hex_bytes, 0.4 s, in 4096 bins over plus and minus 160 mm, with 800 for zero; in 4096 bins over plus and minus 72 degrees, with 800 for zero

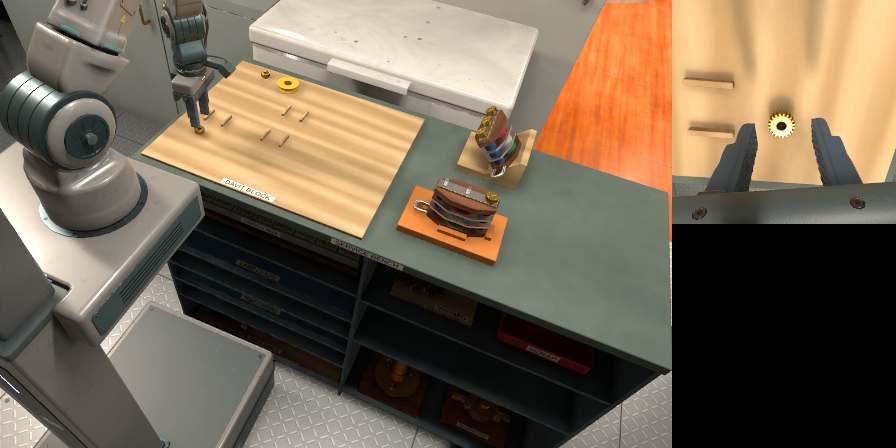R -264 720 926, 0 100 -1, -24 -1 -97, 41. Base. Camera 1585, 6 76 65, 100 -7 0

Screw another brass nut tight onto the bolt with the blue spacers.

7817E78707FD7FC7C79F9800800800
